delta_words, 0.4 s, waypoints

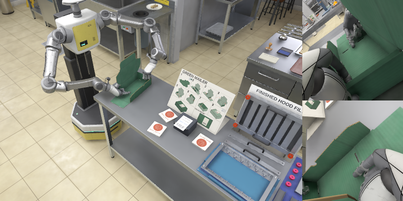R -208 1200 1447, 60 21 77, 51 64 -58, 59, tips 10 -1 133, 17 102 137, 7 47 80, -11 43 72. L -40 1205 1551, -3 100 -5, 57 6 82, 3, tips 17 -33 121, 20 -56 117, 7 -50 66, -11 -46 60. Base. Camera 1245, 0 68 73, 100 1 0

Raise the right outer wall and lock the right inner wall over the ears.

R left 3 down 21 away 2 tipaway 2 tipleft 3 open 10t500501501i485523488m500500500r500502502 L down 24 away 2 tipaway 7 tipright 4 close 3t503475490i502510494m500501503r500500501 B500500500
